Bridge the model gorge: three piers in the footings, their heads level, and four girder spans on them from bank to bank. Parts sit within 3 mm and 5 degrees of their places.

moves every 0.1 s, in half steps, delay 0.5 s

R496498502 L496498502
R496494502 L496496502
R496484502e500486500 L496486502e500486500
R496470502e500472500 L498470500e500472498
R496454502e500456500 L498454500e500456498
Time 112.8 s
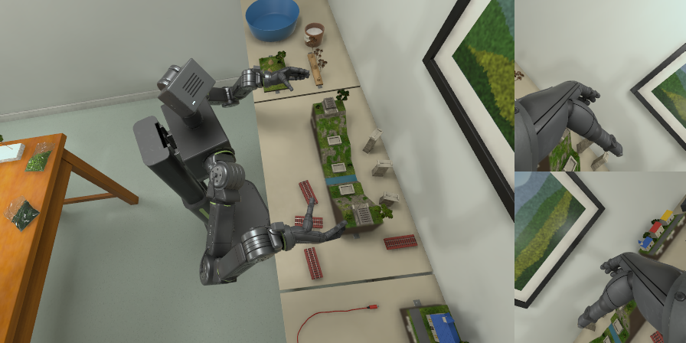C564 R530663292557510582579522442080t513490603i518589604m503590605r489590602l476588586e444717262 L521684429576497435435504424081t513510603i518411604m503411605r489410602l476412586e437746471

R496440502e502444498 L496440500e506444500
R496434500e504438496 L496436502e508440502
R498438500e504442498 L496438502e506442502
R498444500e502446500 L498444502e502446500
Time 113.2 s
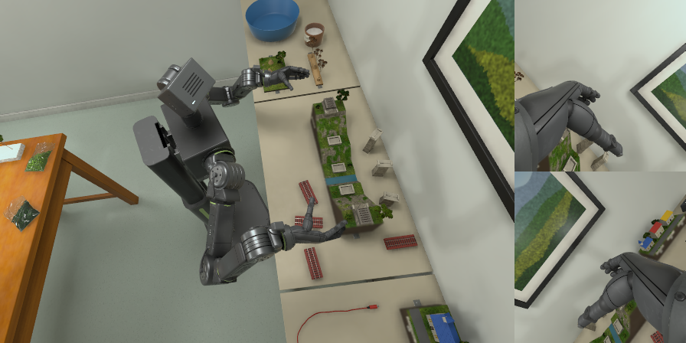C564 R530663292557510582579522442080t513490603i518589604m503590605r489590602l476588586e444716262 L521683429576497435435504424081t513510603i518411604m503411605r489410602l476412586e437745471

R496442502e500446500 L496442502e502446500
R496442502e500446500 L496444502e500446500
R496444502e498446500 L496446502e498446500
R496446502e498446500 L496446500e498446500
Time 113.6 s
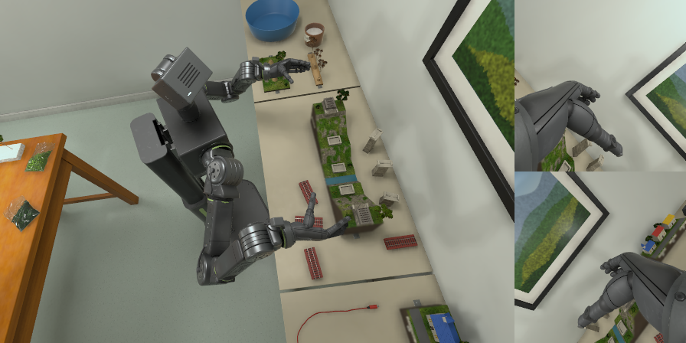C564 R530652292557510582579522442080t513490603i518589604m503590605r489590602l476588586e445707261 L521673429576497435435504424081t513510603i518411604m503411605r489410602l476412586e438737471

R496446502e498448500 L496446500e498446500
R496446502e500448500 L496446500e498446500
R496446500e500448500 L496446502e498446500
R496450500e496450502 L496452502e494450498
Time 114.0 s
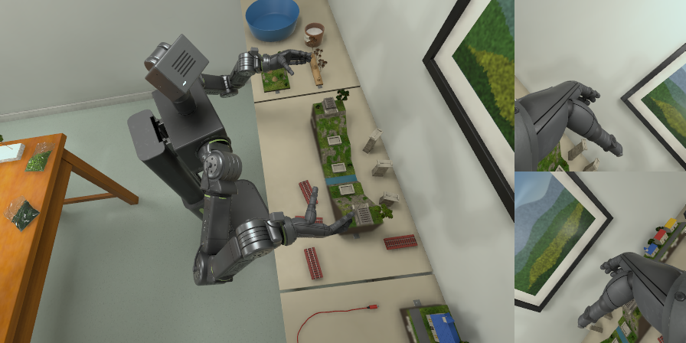C564 R530643292557510582579523442080t513490603i518589604m503590605r489590602l476588586e445698261 L521663429576497435435504424081t513510603i518411604m503411605r489410602l476412586e439727471

R496462502e492460504 L496462502e490458498
R496476502 L496478502
R496490502
hold
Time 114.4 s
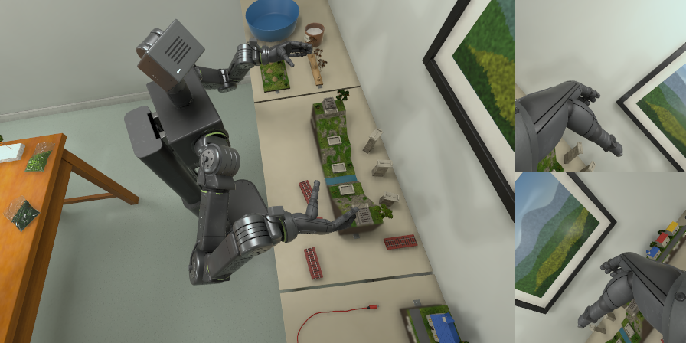C564 R530635292557510582579522442080t513490603i518589604m503590605r489590602l476588586e445689261 L521655429576497435435504424081t513510603i518411604m503411605r489410602l476412586e438718471

hold
hold
B501500496
B502501488
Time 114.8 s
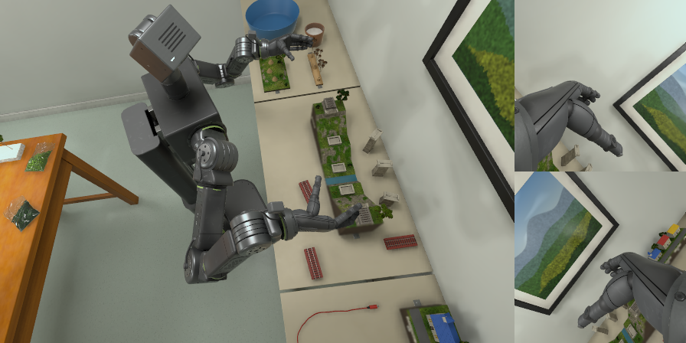C564 R530628292557510582579523442080t513490603i518589604m503590605r489590602l476588586e444682262 L520649429576497435435504424081t513510603i518411604m503411605r489410602l476412586e437711471

B503502479
B504502470
B505502461
B506503453
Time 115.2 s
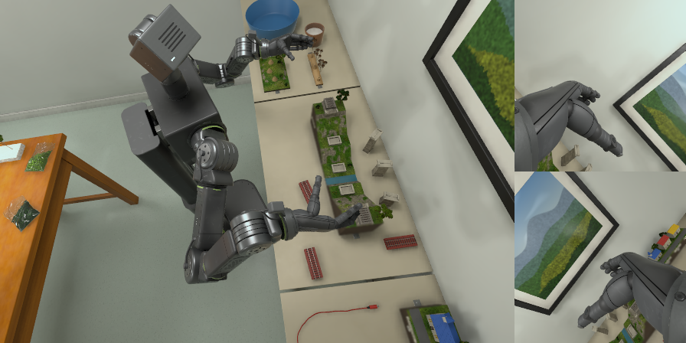C564 R530628292557510582579523442080t513490603i518589604m503590605r489590602l476588586e444681262 L521648429576497435435504424081t513510603i518411604m503411605r489410602l476412586e437711471

B507504445
B508504438
B509504433
B510504428
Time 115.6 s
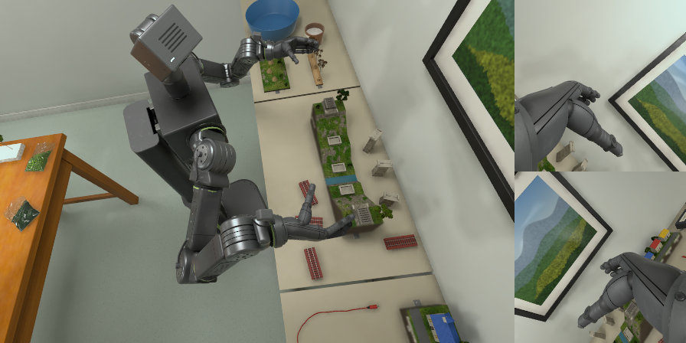C564 R526628287561510578575522438080t513490603i518589604m503590605r489590602l476588586e439681261 L524648424572497430430504428081t513510603i518411604m503411605r489410602l476412586e443711470

B511504424
B511505420
B511505418
B511505417
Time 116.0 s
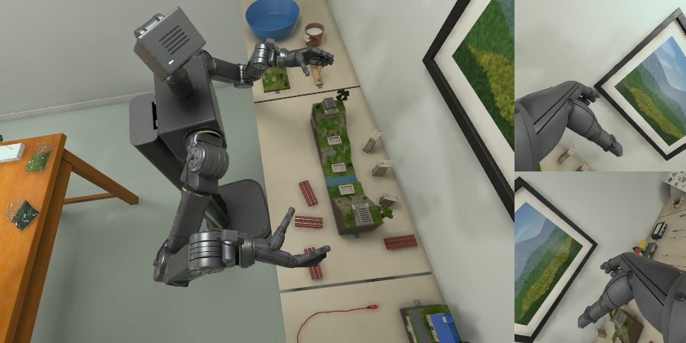C564 R510628271575510566563522425080t513490603i518589604m503590605r489590602l476588586e423681262 L534648406558497418418504442081t513510603i518411604m503411605r489410602l476412586e461711467

B511505418
B511505419
B511504420
B510504423
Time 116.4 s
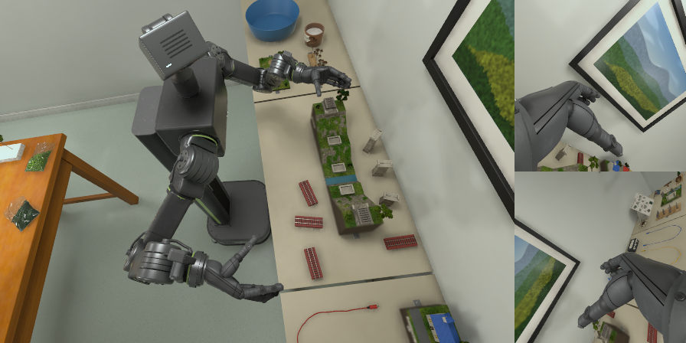C564 R488628255588510547544523413080t513490603i518589604m503590605r489590602l476588586e401681266 L543648381537497407407504463081t513510603i518411604m503411605r489410602l476412586e484711458

B510504428
B509504434
B508504439
B507504446
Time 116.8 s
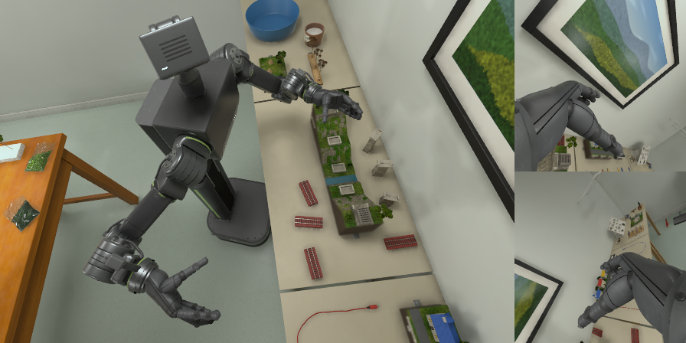C564 R461628245597510524521522405080t513490603i518589604m503590605r489590602l476588586e379681277 L544648354514497401401504486081t513510603i518411604m503411605r489410602l476412586e506711443

B506503453
B505502462
B504502470
B503502479
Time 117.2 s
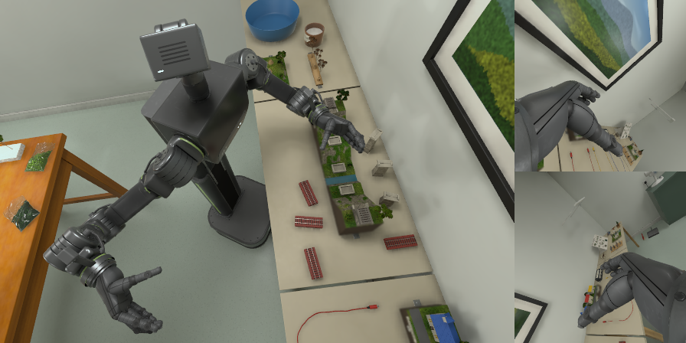C564 R436628242599510503501523403080t513490603i518589604m503590605r489590602l476588586e362681290 L541648331493497400400504507081t513510603i518411604m503411605r489410602l476412586e523711424

B502501488
hold
hold
hold
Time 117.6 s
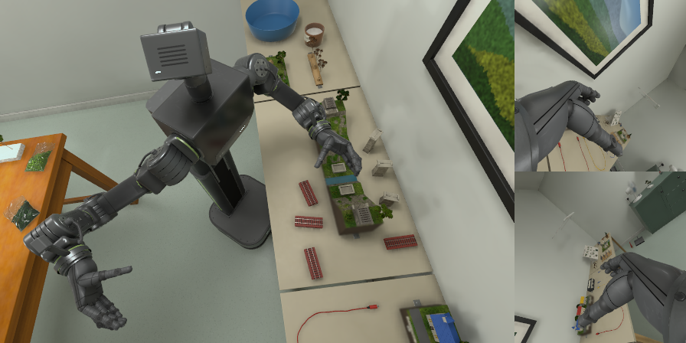C564 R421628242599510490488522403080t513490603i518589604m503590605r489590602l476588586e353681301 L536648317480497402402504520081t513510603i518411604m503411605r489410602l476412586e531711411

hold
hold
Li499500500m500510501r500506501l500501500
Li497500500m500537490r500528499l501515506
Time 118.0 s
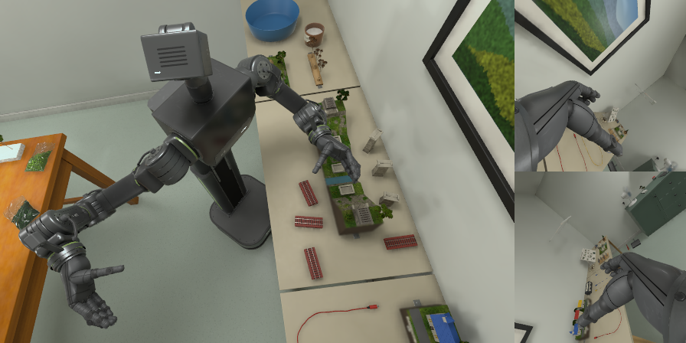C564 R417628243599510487485522404080t513490603i518589604m503590605r489590602l476588586e351681305 L535648314477497403403504523081t513510603i518411604m503411605r489410602l476412586e533711407

Li496500500m501549469r501552479l504541500
Li496500500m502536462r502547457l506552478
Lm501515472r500525460l504535462
Ll501512469
Lm500502494l500500485
Lm500500496r501500498l500500494
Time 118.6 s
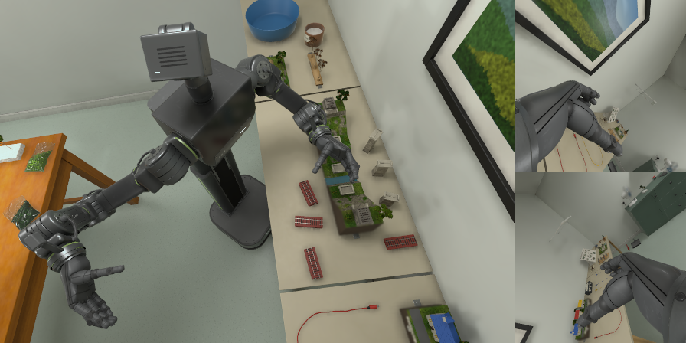C564 R417628243599510487485523404080t513490603i518589604m503590605r489590602l476588586e351681305 L535648314477497403403504523079t513510603i516411604m503427605r489421603l477417588e533711407

L506504510t500498501i500502501r501500498
L519514519r500499497l501500498
L537526535500498500500
L558540552502496500500
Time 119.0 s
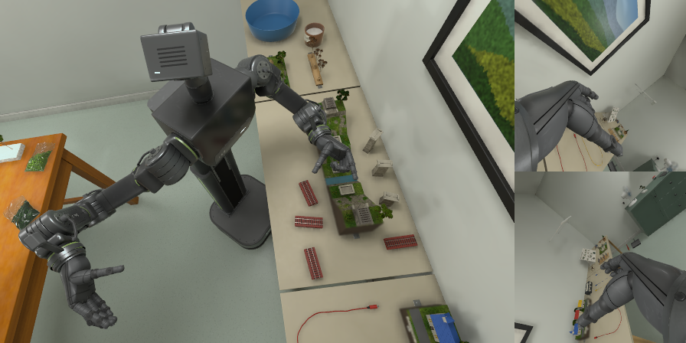C564 R417628243599510487485523404080t513490603i518589604m503590605r489590602l476588586e351681305 L535648314477497403403504523061t513511603i513411604m505463566r491467560l482467557e533711407

L572552566506490500500
L582558573512484498500e490490614
L585562579516478497500e486484611
L583564583520474497500e481482605
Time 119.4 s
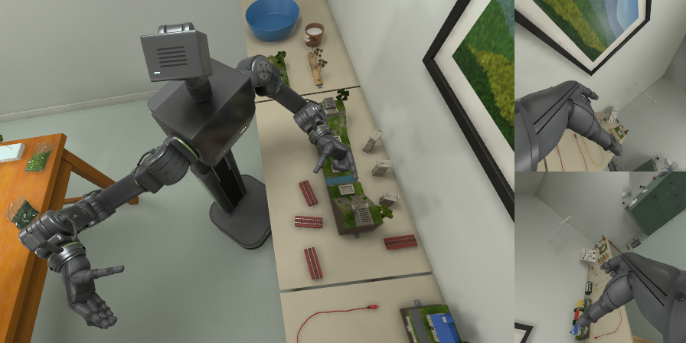C564 R417628243599510487485523404080t513490603i518589604m503590605r489590602l476588586e351681305 L536649314476497403403504523059t513509604i513413604m505463562r492467557l482467551e533711409

L579566587522470499500e473484595
L575568590524468499500e469484587
L571570592526466501500e465484579
L565570594526464503500e462484571
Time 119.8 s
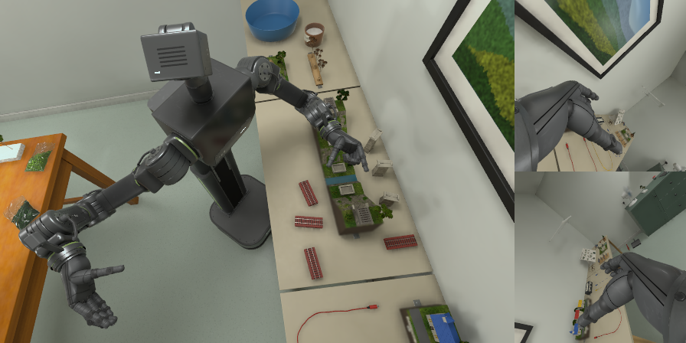C564 R417628243599510487485522404080t513490603i518589604m503590605r489590602l476588586e351681305 L547657324481500402402503519058t513508604i513413605m505463562r491466556l482467550e531711425

L561570596526462505500e460486565
L555572598528462505500e460488557
L553574600528460507500e458490551
L549576602528460509500e459492545
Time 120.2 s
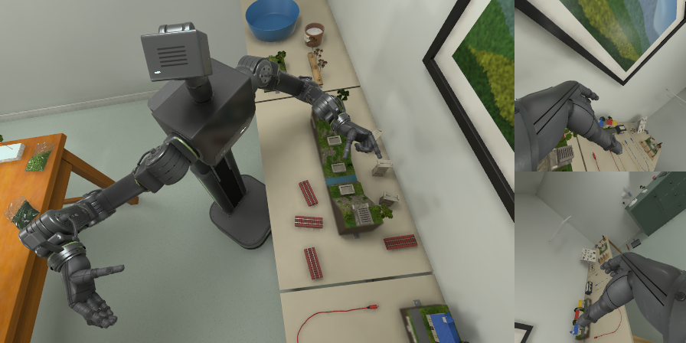C564 R417628243599510487485522404080t513490603i518589604m503590605r489590602l476588586e351681305 L562669338497512401400503504058t513508604i513413605m505463562r491466556l482467550e528708443

L547576602526460511500e461494537
L545576603526460511500e463496531
L543576603526462513500
L542578605527462515500
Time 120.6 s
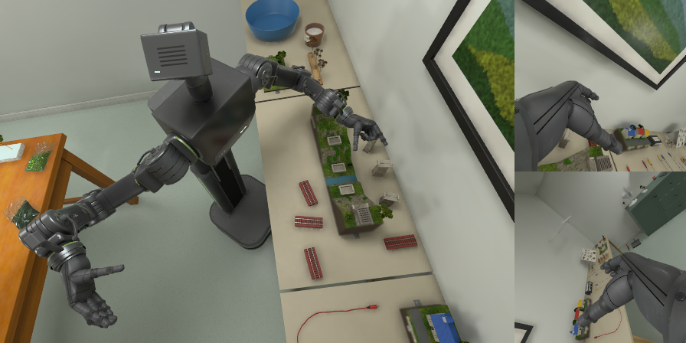C564 R417628243599510487485522404080t513490603i518589604m503590605r489590602l476588586e351681305 L573681354517527405401502483058t513508604i513413605m505463562r491466556l482467550e521705455

L539578603525462515500e471498519
L539580603523464515500e474498515
L541582603521466515500e478498513
L541586601519468517500e482502509
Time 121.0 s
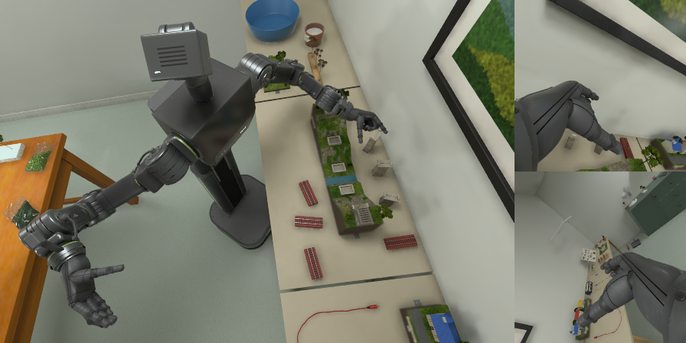C564 R417628243599510487485522404080t513490603i518589604m503590605r489590602l476588586e351681305 L582695371535543417407501462058t513508604i513413605m505463562r491466556l482467550e514704462

L541588593517470517500e490506500
L543594579515474516500e496512492
L540590557510480512500e501518482
L535580527e505522476
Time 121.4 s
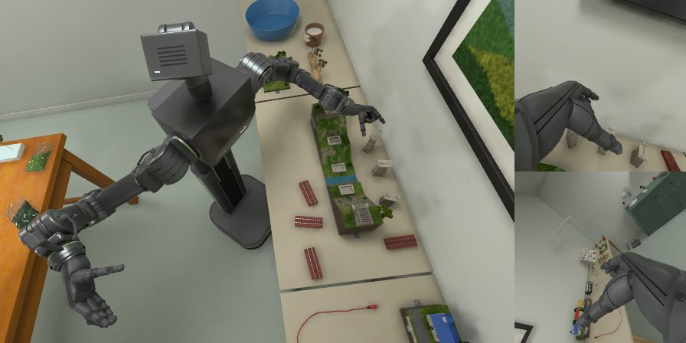C564 R417628243599510487485522404080t513490603i518589604m503590605r489590602l476588586e351681305 L590708389546557432417501444058t513508604i513413605m505463562r491466556l482467550e509703466

L524560505e507520476
L514534496502496500500e505514482
L504516496
hold
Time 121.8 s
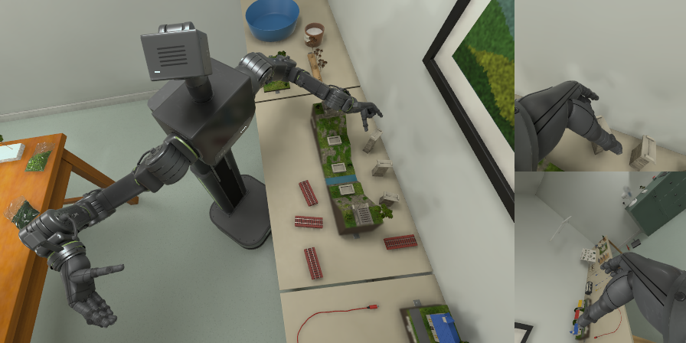C564 R417628243599510487485522404080t513490603i518589604m503590605r489590602l476588586e351681305 L597723405551568447428500431058t513508604i513413605m505463562r491466556l482467550e507703467

hold
hold
L504512496t500496501i500502501
L510524492500502502500t500493501i500505501
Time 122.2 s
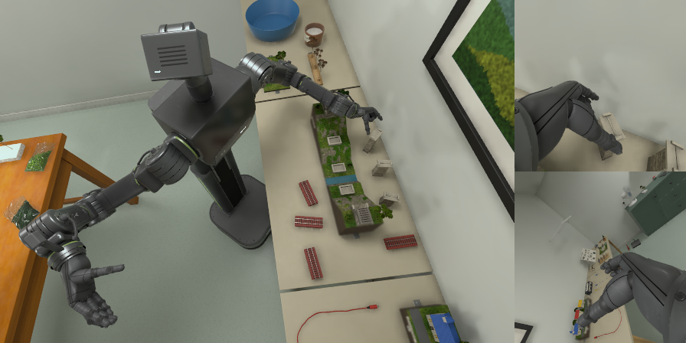C564 R417628243599510487485522404080t513490603i518589604m503590605r489590602l476588586e351681305 L602734408551570451431500427058t513508604i513413605m505463562r491466556l482467550e508706463

L516536487
L516540485t500496500i500505500
L514536488t500497500i500504500
L510528490t500497500i500504500
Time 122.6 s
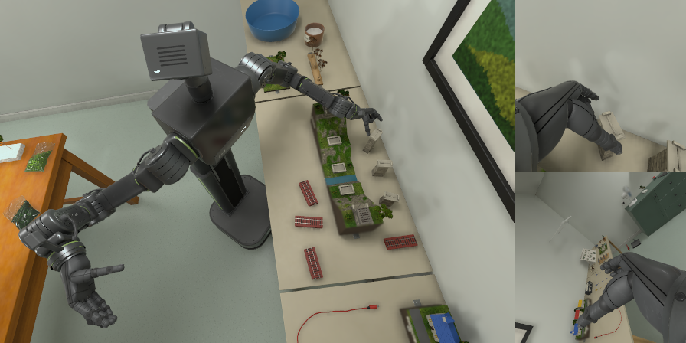C564 R417628243599510487485522404080t513490603i518589604m503590605r489590602l476588586e351681305 L602735408552570452432500427058t513508604i513413605m505463562r491466556l482467550e508707463

Lt500497500i500504500
L502508498t500497500i500504500
Lt500497500i500504500
Lt500497500i500504500
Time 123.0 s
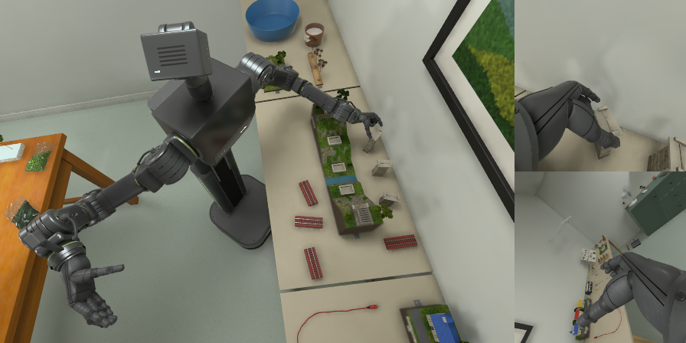C564 R417628243599510487485522404080t513490603i518589604m503590605r489590602l476588586e351681305 L605741406551571451431500427047t513501605i513420606m505463562r491466556l482467550e509709460

Li500504500
Lt500498500i500499500
Li500502500
Lt500491500i500510500m500500498r500500498l500500498
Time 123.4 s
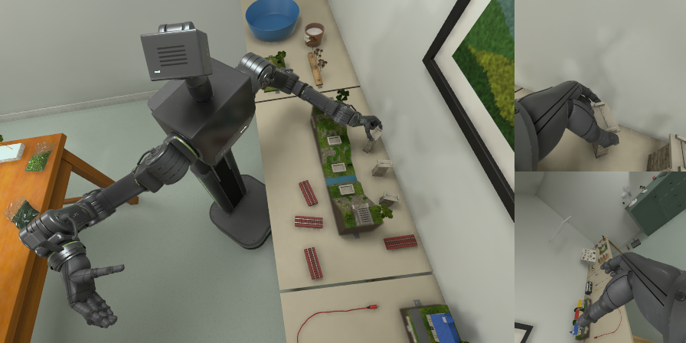C564 R417628243599510487485522404080t513490603i518589604m503590605r489590602l476588586e351681305 L606744404551571451431500427041t513498605i513425606m505463562r491466556l482467550e509711457

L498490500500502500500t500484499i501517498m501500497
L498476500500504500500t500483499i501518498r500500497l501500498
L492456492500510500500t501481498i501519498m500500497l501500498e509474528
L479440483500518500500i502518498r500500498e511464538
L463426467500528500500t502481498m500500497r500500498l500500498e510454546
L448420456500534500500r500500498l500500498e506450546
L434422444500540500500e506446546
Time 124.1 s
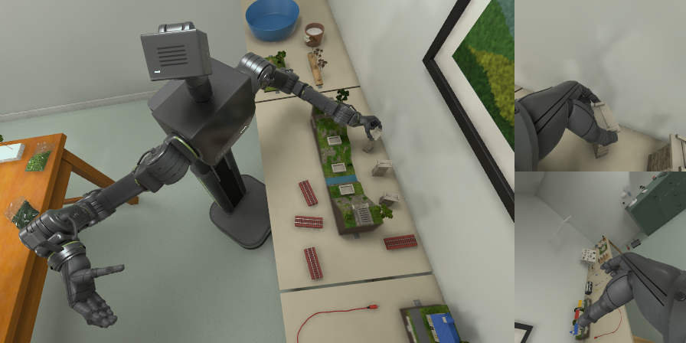C564 R417628243599510487485522404080t513490603i518589604m503590605r489590602l476588586e351681305 L606744404551571451431500428036t512495605i512429605m505463561r492467554l482467549e509711457

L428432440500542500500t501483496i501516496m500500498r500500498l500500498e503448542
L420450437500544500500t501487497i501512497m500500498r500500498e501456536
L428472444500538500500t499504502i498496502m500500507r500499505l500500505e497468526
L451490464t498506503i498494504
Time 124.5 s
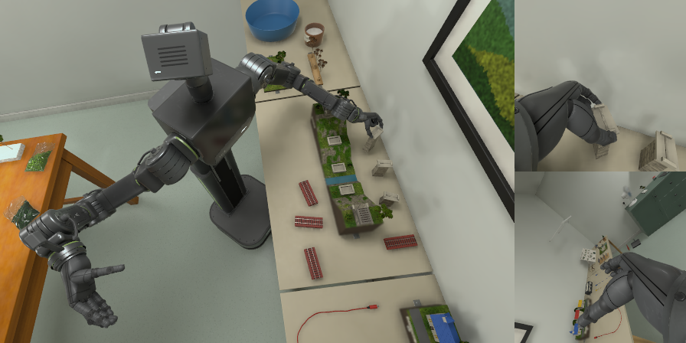C564 R417628243599510487485522404080t513490603i518589604m503590605r489590602l476588586e351681305 L604737403547571448426500432035t512494605i512429605m505463558r492467552l483467547e511706462

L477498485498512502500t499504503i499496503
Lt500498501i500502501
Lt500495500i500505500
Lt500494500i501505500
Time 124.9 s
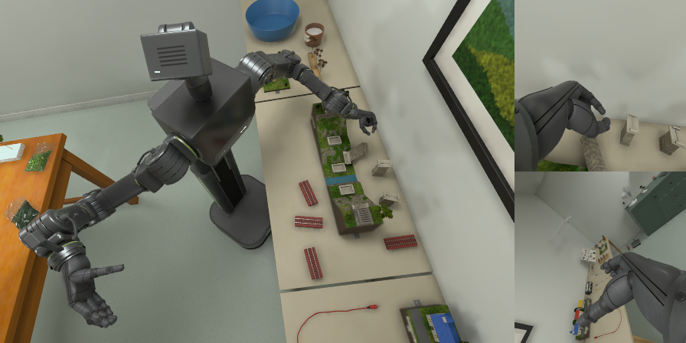C564 R417628243599510487485522404080t513490603i518589604m503590605r489590602l476588586e351681305 L591723392533571438412500453000t514470601i515454602m505463555r492467550l482467544e511697469

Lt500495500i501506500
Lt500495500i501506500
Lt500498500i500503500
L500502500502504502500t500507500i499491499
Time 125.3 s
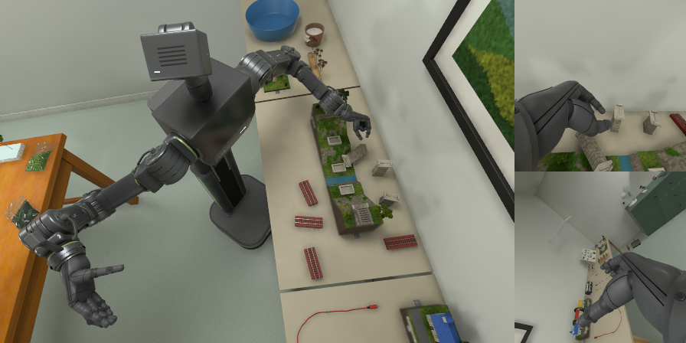C564 R417628243599510487485522404080t513490603i518589604m503590605r489590602l476588586e351681305 L584722387526571435407500463006t513474605i513449606m505463563r492466555l482467550e511695471

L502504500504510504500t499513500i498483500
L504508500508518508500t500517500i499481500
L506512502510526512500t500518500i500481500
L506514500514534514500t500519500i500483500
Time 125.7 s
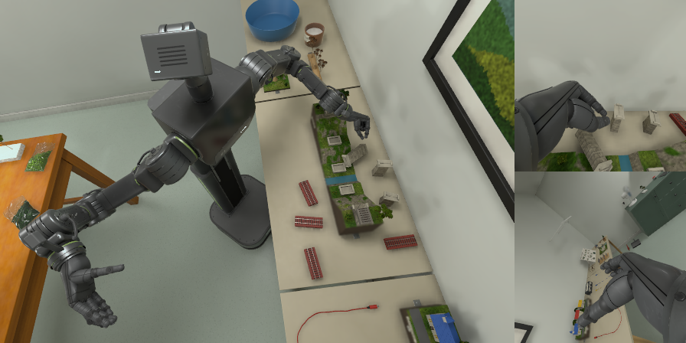C564 R417628243599510487485522404080t513490603i518589604m503590605r489590602l476588586e351681305 L584722387526571435407499463000t513469605i514454606m505463563r492466555l482467550e511695471

L506514500517538515500t500518500i500483500
L506512498519540515500i500489499
L506512498519540515500i500495499
L506512498520540513500
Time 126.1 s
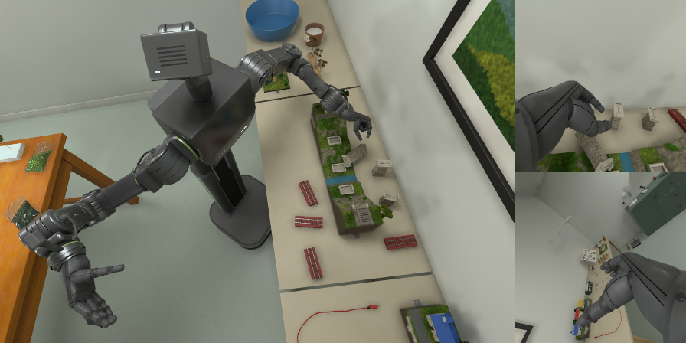C564 R417628243599510487485522404080t513490603i518589604m503590605r489590602l476588586e351681305 L584722387523572435406499466010t512476605i513444606m505463563r492466555l482467550e513692472

L508512500520540511500
L508510500522540509500
L506510500522540509500
L502510496522540509500
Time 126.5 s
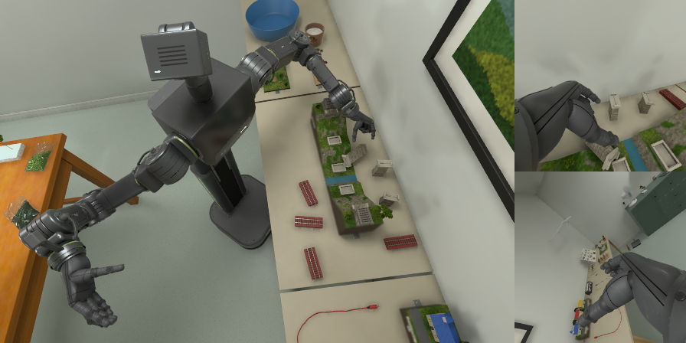C564 R417628243599510487485522404080t513490603i518589604m503590605r489590602l476588586e351681305 L585726387501580440401492487046t512501605i513420606m505463563r492466555l482467550e521679474

L502510494522540509500
L502510494522542507500
L502510494524542505500
L502512494524542503500
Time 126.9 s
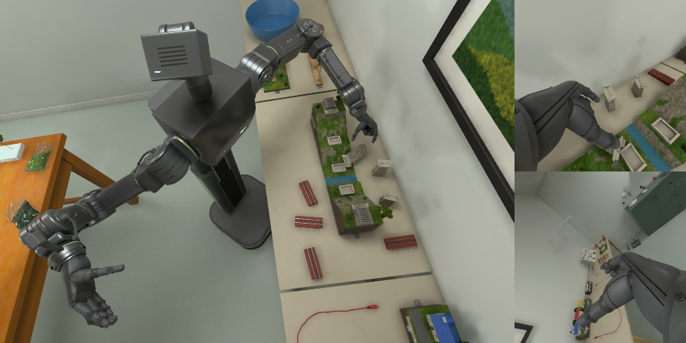C564 R417628243599510487485522404080t513490603i518589604m503590605r489590602l476588586e351681305 L585728387483586452401485509049t513502605i513419605m505463563r492466555l482467550e529669472

L502512494524542501500
L500512494524542501500
L500510494524540501500
L500510494524540499500
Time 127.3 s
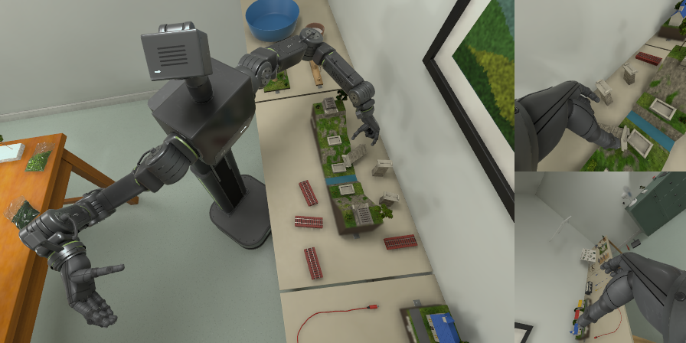C564 R417628243599510487485522404080t513490603i518589604m503590605r489590602l476588586e351681305 L586730387469590469407478529049t513502605i513419605m505463563r492466555l482467550e532676467

L500510494524540497500e525502465
L500512496522540497500e527492469
L498512496522540495500e527486471
L498512496522540495500e525486473
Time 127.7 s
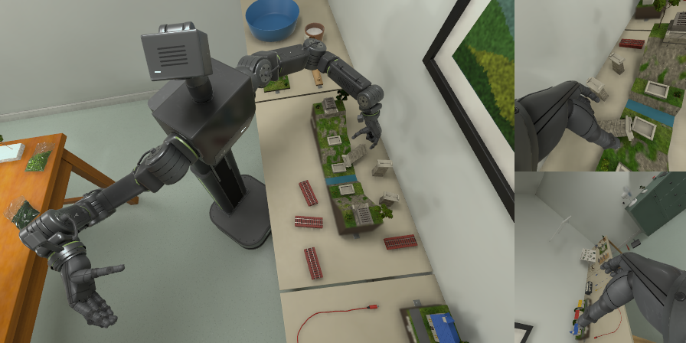C564 R417628243599510487485522404080t513490603i518589604m503590605r489590602l476588586e351681305 L586732387462592491417471548049t513502605i513419605m505463563r492466555l482467550e535682460

L498512496524542493500e523486473
L498512496524542493500e521488473
L498512496522540493500e519488475
L496512498522540491500e517486479
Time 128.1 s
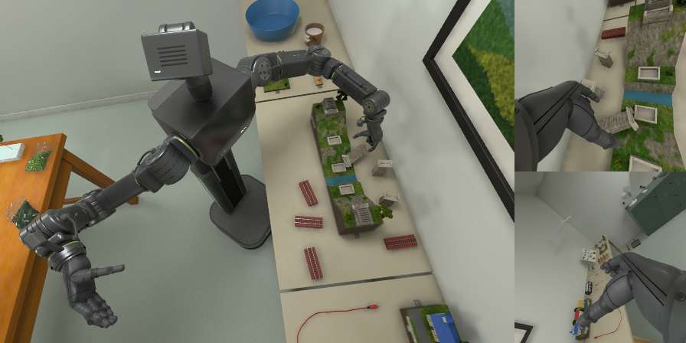C564 R417628243599510487485522404080t513490603i518589604m503590605r489590602l476588586e351681305 L586734386463592513430464562049t513502605i513419605m505463563r492466555l482467550e539684454

L496514498520540491500e515486481
L496514498520542489500e515486481
L496514498520542489500e513486484
L496514498520542489500e513486484
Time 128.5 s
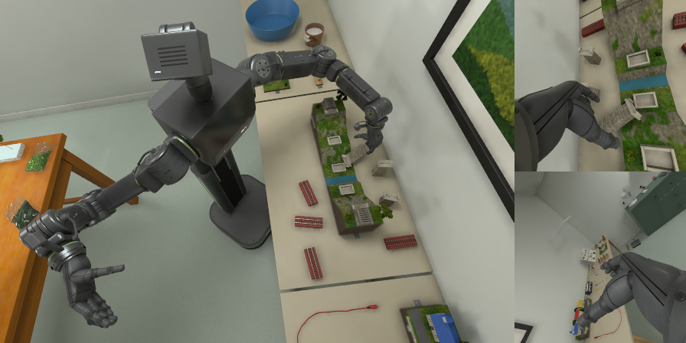C564 R417628243599510487485522404080t513490603i518589604m503590605r489590602l476588586e351681305 L586736386471591531443458570049t513502605i513419605m505463563r492466555l482467550e543681449

L496516500520540487500e512486486
L494518500518540487500e510484490
L494518502516538487500e510484490
L496514502514534490500e506488494
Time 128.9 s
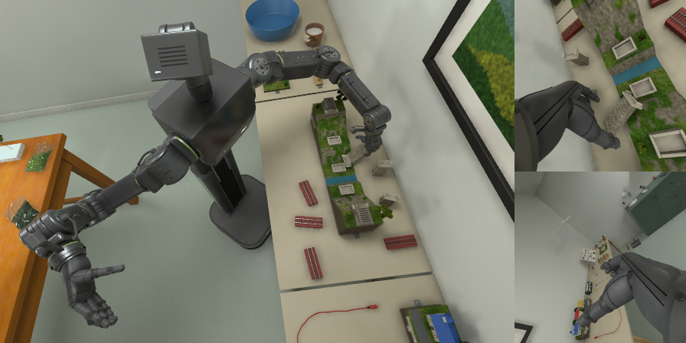C564 R417628243599510487485522404080t513490603i518589604m503590605r489590602l476588586e351681305 L586739386484587547459451577049t513502605i513419605m505463563r492466555l482467550e546679446

L496512504512526492500
L498508502508518494500
L498504502
hold
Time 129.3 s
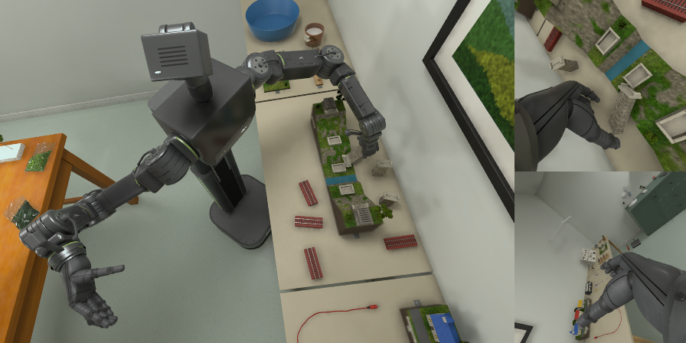C564 R417628243599510487485522404080t513490603i518589604m503590605r489590602l476588586e351681305 L586742386506580560476443579049t513502605i513419605m505463563r492466555l482467550e548677443

hold
hold
hold
hold
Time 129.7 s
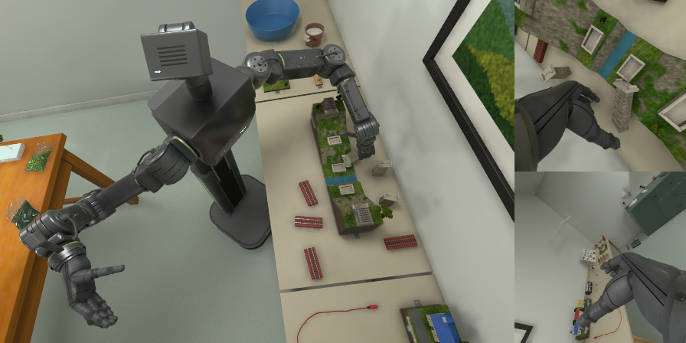C564 R417628243599510487485522404080t513490603i518589604m503590605r489590602l476588586e351681305 L586744386521575563486438578049t513502605i513419605m505463563r492466555l482467550e549675442

L498498504
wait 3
L498516504
L498534504
L498552506
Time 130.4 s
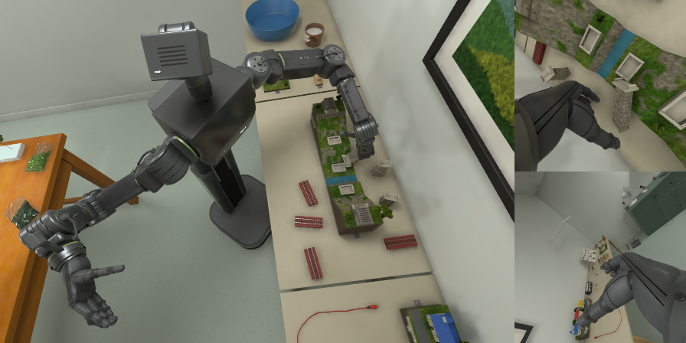C564 R417628243599510487485522404080t513490603i518589604m503590605r489590602l476588586e351681305 L586744386522574563487438577049t513502605i513419605m505463563r492466555l482467550e549675442

L500558508
L502562512
L502562514
L503560518
L503556520
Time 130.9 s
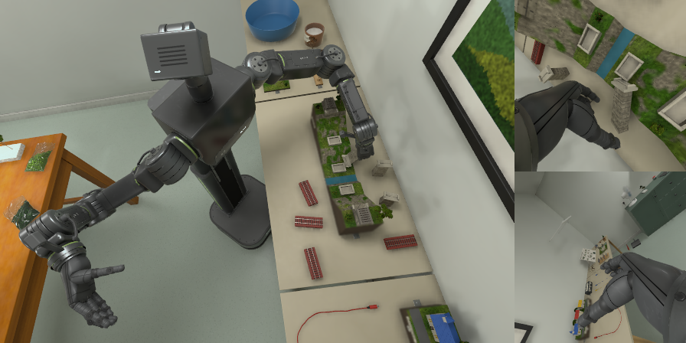C564 R417628243599510487485522404080t513490603i518589604m503590605r489590602l476588586e351681305 L586746387522574563487438577049t513502605i513419605m505463563r492466555l482467550e549676442

L503546518
L503534516
L502520510
hold
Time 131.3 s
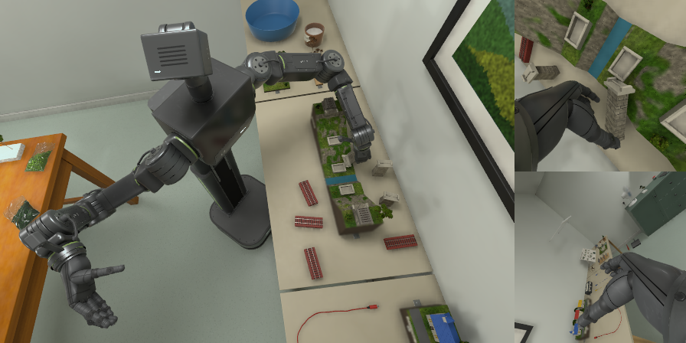C564 R417628243599510487485522404080t513490603i518589604m503590605r489590602l476588586e351681305 L587757388522574563487438577049t513502605i513419605m505463563r492466555l482467550e548680440

hold
hold
L498498502498500500500
hold
